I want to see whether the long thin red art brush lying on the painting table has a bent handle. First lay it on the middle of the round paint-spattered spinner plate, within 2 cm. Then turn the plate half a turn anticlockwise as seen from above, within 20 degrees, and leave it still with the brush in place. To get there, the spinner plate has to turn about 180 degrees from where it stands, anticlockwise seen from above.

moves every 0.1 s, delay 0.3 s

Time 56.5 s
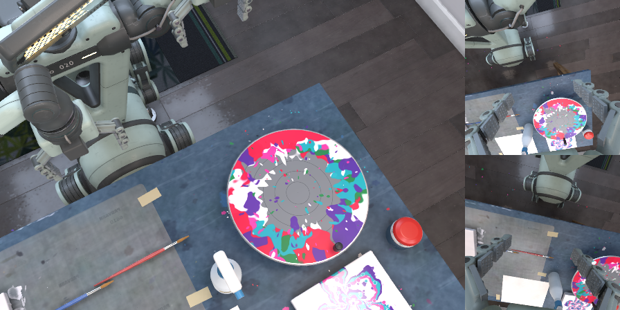C568 R435694324500600500588500547116e363672300 L491679385500600500588500547116e504655460

hold
R501503495501505499500e494499500
R503508488502512497489e485497501
R504510483503515495500e480496501
R504511482503516495475e480497502
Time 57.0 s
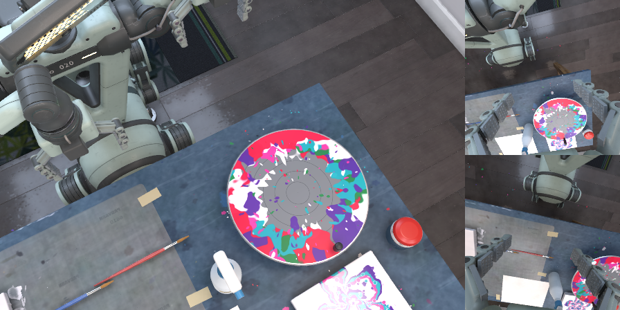C568 R435695323501600501590499544116e362672300 L491679385500600500588500547116e504655460

R504511482504517495500e483500500
R504510482504517496462e487505497
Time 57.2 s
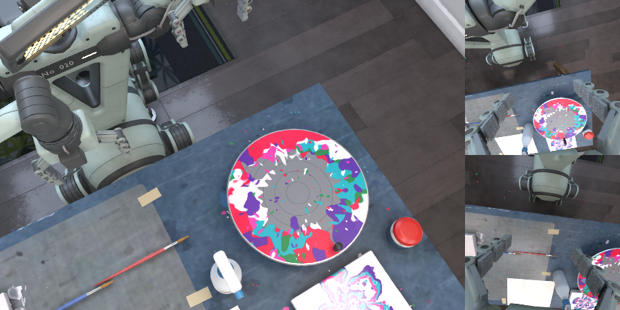C568 R436697320504600503594495534116e358671300 L491679385500600500588500547116e504655460

R504511481504517496500e489508496
R505511482504517496465e490509496
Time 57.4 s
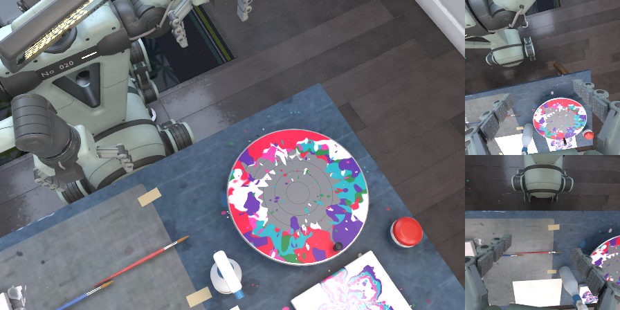C568 R437700316508600505597491521110e354671300 L491679385500600500588500547116e504655460

R504510482505517496500e490509496
R504510482505516496480
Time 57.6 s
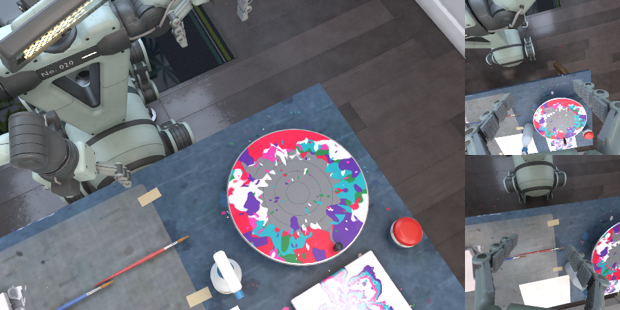C568 R438702311512599507599488508084e352673299 L491679385500600500588500547116e504655460

R504512482506516496500
R505512482506516497478
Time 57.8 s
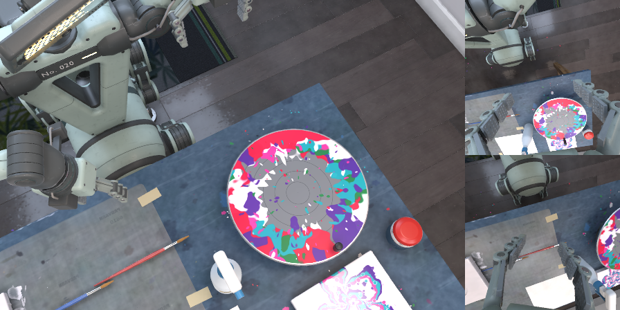C568 R439705307516598509599485494063e350674298 L491679385500600500588500547116e503655460

R504511482506516497500
R504512483506516497490
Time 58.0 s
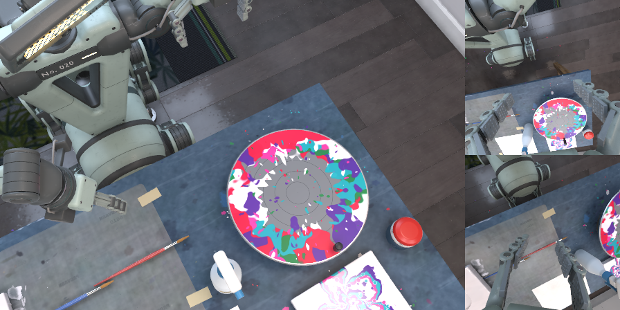C568 R440707303520597511597483481049e348677297 L491679385500600500588500547116e503655460

R504513484506516497500
R504514484507516498500
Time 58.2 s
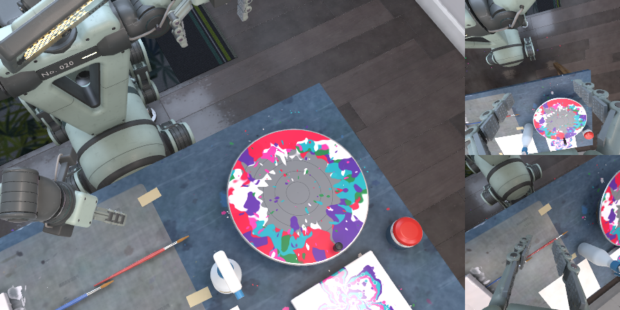C568 R441710299523596513593482468036e347679296 L491679385500600500588500547116e503655460

R504514484508516498500
R503515485508516498500e492508498
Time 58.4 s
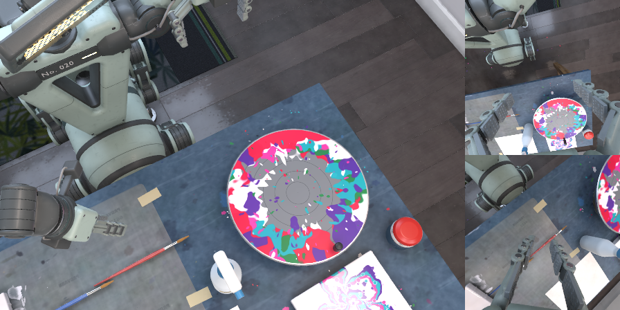C568 R442713296527595515588482456034e345682295 L491679385500600500588500547116e503655460

R503515486508516498500
R503516487508515498500
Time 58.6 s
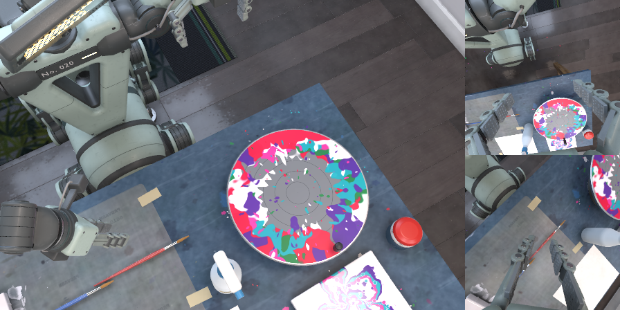C568 R443716292530594517581484444034e344684295 L491679385500600500588500547116e503655460

R503518488508515498500
R503518490508515498500
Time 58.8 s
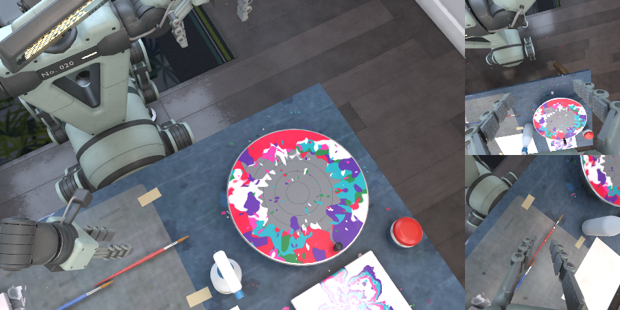C568 R444719289534592519574487434034e343686294 L491679385500600500588500547116e503655460

R502518492509515498500
R502519492509515499500
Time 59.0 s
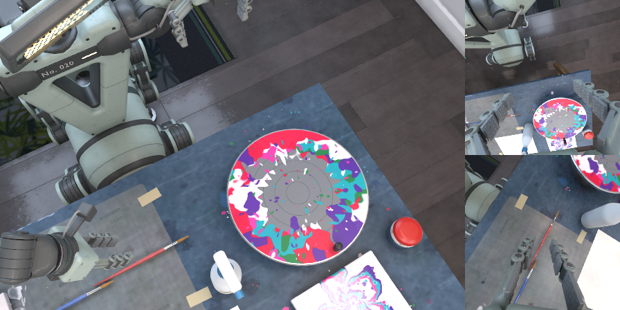C568 R444723286537590521565490425034e341688293 L491679385500600500588500547116e503655460

R501514494507510499500
R501506498503504499500
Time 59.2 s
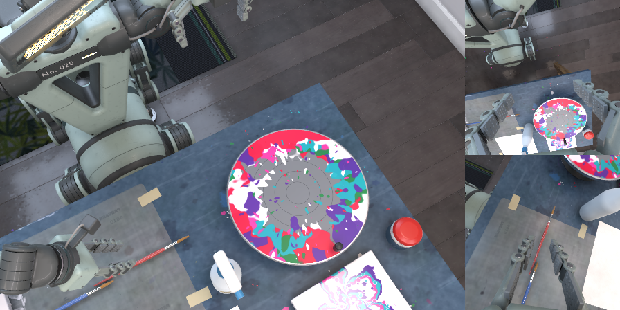C568 R445727284541588522556495417034e339691293 L491679385500600500588500547116e503655460

R500501500
hold
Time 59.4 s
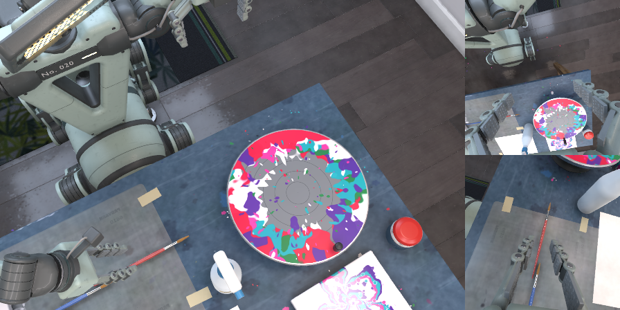C568 R445731283544587524549500413034e338693292 L491679385500600500588500547116e503655460

hold
R500506500
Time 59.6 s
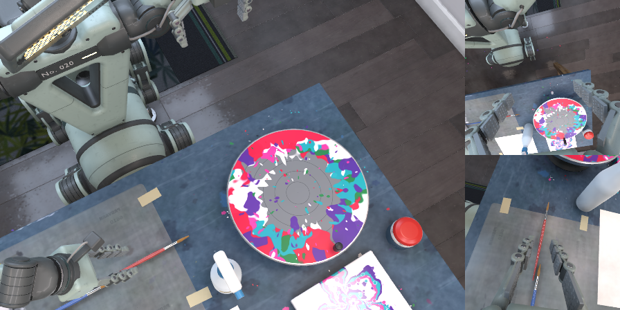C568 R445731283544586524548500412034e338694292 L491679385500600500588500547116e503655460

R500516500
R500523499
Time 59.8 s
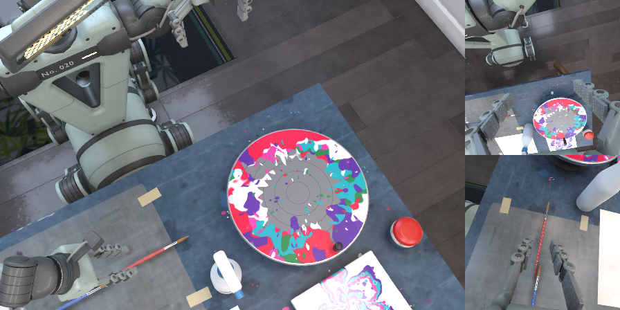C568 R445731283544586524548500412034e338694292 L491679385500600500588500547116e503655460

R500523499e498505499
R500519500e497503500
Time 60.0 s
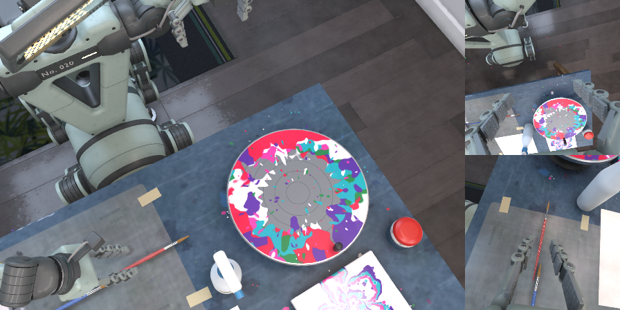C568 R445734283544587524548500412034e338695292 L491679385500600500588500547116e503655460

R500513500e499505499
R500508500500501500500
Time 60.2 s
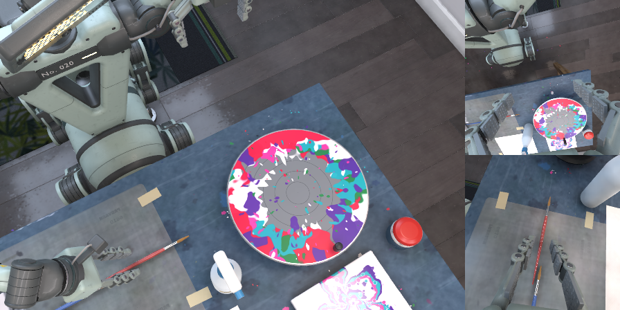C568 R445740283544586524548500412034e337697292 L491679385500600500588500547116e503655460

hold
hold
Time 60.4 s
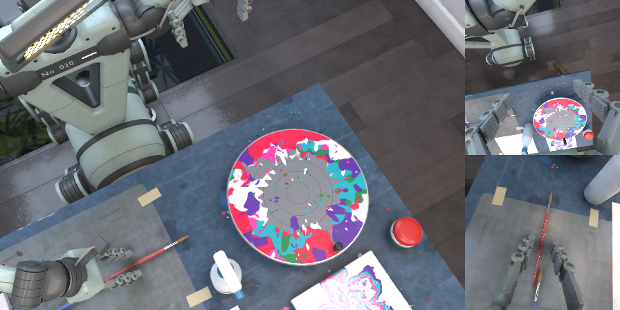C568 R445743283544586524548500412034e337698292 L491679385500600500588500547116e504655460

R500501500500500501473
hold
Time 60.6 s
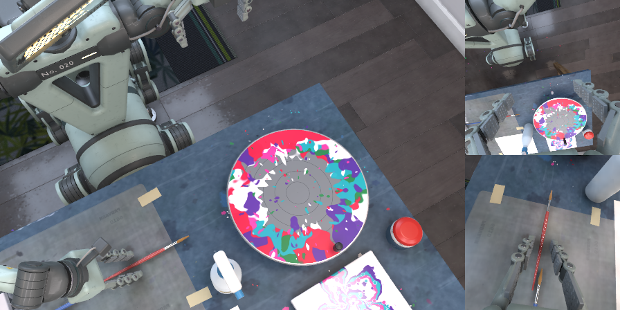C568 R445743283545586524547500412034e337698292 L491679385500600500588500547116e504655460

R500501500500500500500
hold
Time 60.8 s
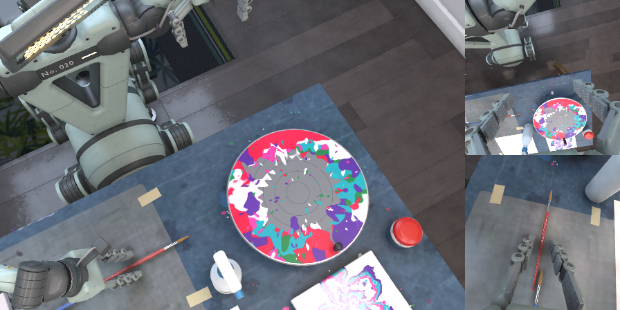C568 R445743283544587524547500412034e337698292 L491679385500600500588500547116e504655460

hold
hold
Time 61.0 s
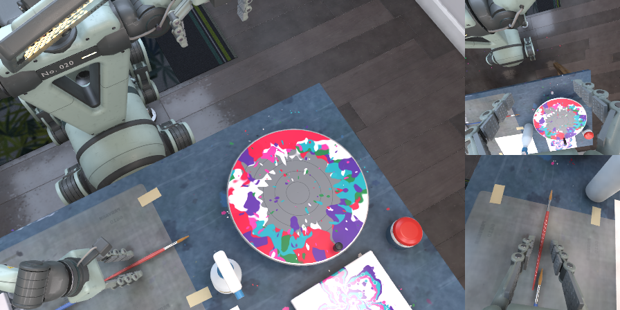C568 R445743283544587523547500412033e337698292 L491679385500600500588500547116e504655460

hold
hold
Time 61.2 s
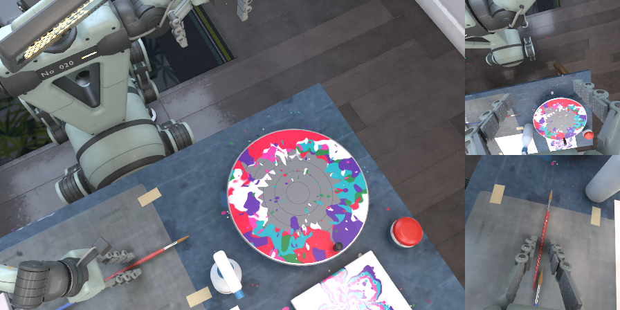C568 R445744283544587524547500412012e337698292 L491679385500600500588500547116e504655460

hold
R500500500500500500497
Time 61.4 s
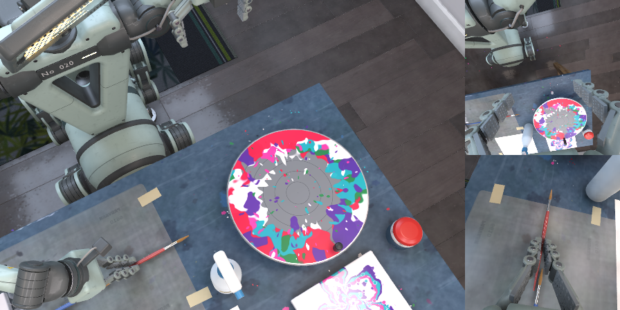C568 R445744283544587524547500412006e337698292 L491679385500600500588500547116e504655460

hold
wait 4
R507490506
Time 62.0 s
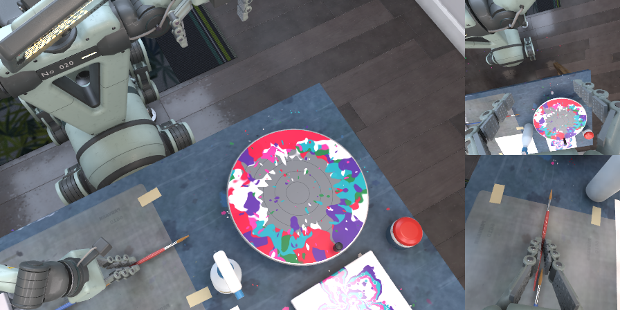C568 R445744283544587524547500412006e337698292 L491679385500600500588500547116e504655460

R514479514500501500500
R520469521500503500500
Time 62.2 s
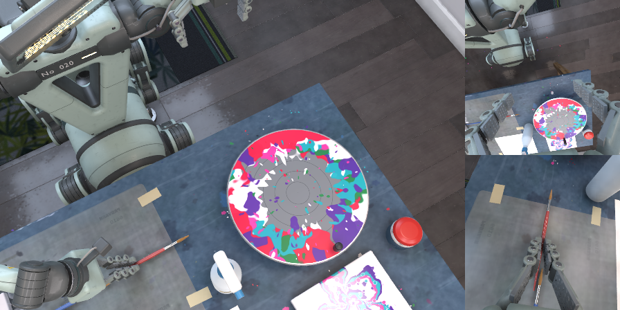C568 R445744283544587524547500412006e337698292 L491679385500600500588500547116e504655460

R524464523500504500500
R527463525499505500500
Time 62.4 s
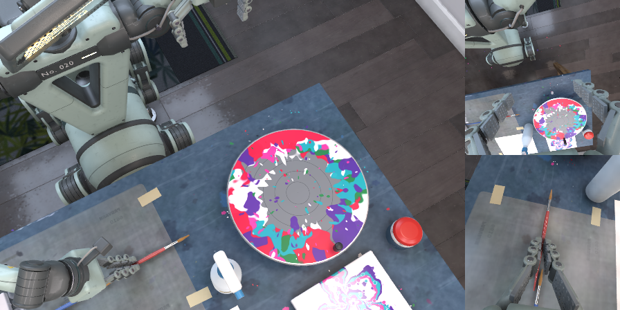C568 R447741285544586524547500412006e339696292 L491679385500600500588500547116e504655460

R530465526500505500500e526473506
R533469526500505500500
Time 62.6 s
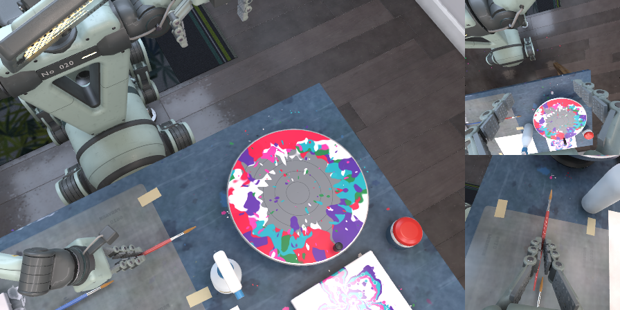C568 R452733290545587522544500410006e343691292 L491679385500600500588500547116e503655460

R536474526500505500500
R540479525500506500500
